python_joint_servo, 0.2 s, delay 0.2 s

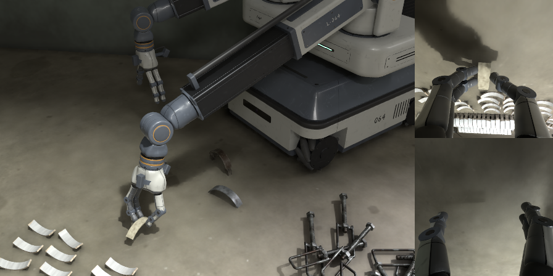R joints 17 73 70 0 -73 -107, 500 -304 133, 0 0 -100, 0 100 0, 126, tips 0 -75 146, 12 74 147, -12 74 147. L joints -3 70 267 -7 -53 -59, 766 156 49, 29 9 -95, -40 92 -4, 19, tips 0 18 145, 12 -18 146, -12 -18 146. Torso joints 10. Camera 1097 1003 891, -44 -70 -56, -84 55 -3
right.servo_j([0.290, 1.278, 0.070, 0.000, -1.277, -1.860])
right.gripper.move(0.126)
right.move_thumb(0.000, -0.075, 0.146)
right.move_index(0.012, 0.074, 0.147)
right.move_middle(-0.012, 0.074, 0.147)
left.servo_j([-0.054, 1.218, 0.267, -0.128, -0.926, -1.036])
left.gripper.move(0.019)
left.move_thumb(0.000, 0.018, 0.145)
left.move_index(0.012, -0.018, 0.146)
left.move_middle(-0.012, -0.018, 0.146)
torso.move(0.010)

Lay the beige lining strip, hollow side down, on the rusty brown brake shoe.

left.servo_j([-0.122, 1.280, 0.215, -0.218, -1.039, -0.693])
left.gripper.move(0.004)
left.move_thumb(0.000, 0.017, 0.145)
left.move_index(0.012, -0.016, 0.145)
left.move_middle(-0.012, -0.016, 0.146)
